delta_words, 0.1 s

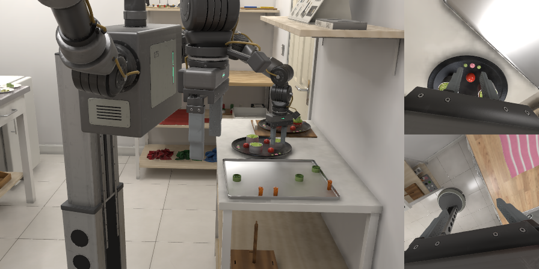R 11 218 658, 0 100 0, -25 0 -97, 110. L 331 573 1716, 0 100 0, -90 0 -44, 39. Base. Camera 1521, 0 30 95, 100 -2 0

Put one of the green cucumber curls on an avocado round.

R right 1 down 1 near 1 L right 33 down 3 near 47 ccw 1 B500500500
